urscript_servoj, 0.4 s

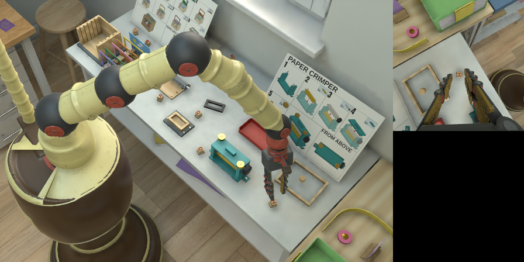R joints 34 57 -9 98 -32 33 -79, 551 -446 850, -9 -29 -95, -95 31 -1, 34. Torso joints 258. Camera -84 -877 2254, 32 46 -83, 82 -57 0
servoj([0.5903, 0.9872, -0.1627, 1.7096, -0.5587, 0.5806, -1.3748])
rq_move(189)
set_torso([0.258])

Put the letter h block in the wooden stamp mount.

servoj([0.5994, 1.0052, -0.1637, 1.6852, -0.5233, 0.5926, -1.4064])
